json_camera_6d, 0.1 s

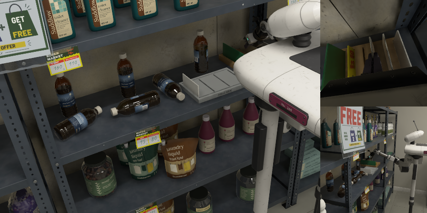R 463 -323 1947, -24 28 93, 89 -31 32, 3. Base. Camera 1881, -10 -84 -54
{"arm": {"position": [0.463, -0.323, 1.947], "rotation": [-0.379, -0.908, 0.179, 0.894, -0.310, 0.323], "gripper": 0.003}, "base": [0.000, 0.000, 0.000]}

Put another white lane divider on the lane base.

{"arm": {"position": [0.458, -0.351, 1.930], "rotation": [-0.381, -0.907, 0.179, 0.893, -0.311, 0.326], "gripper": 0.000}, "base": [0.000, 0.000, 0.000]}
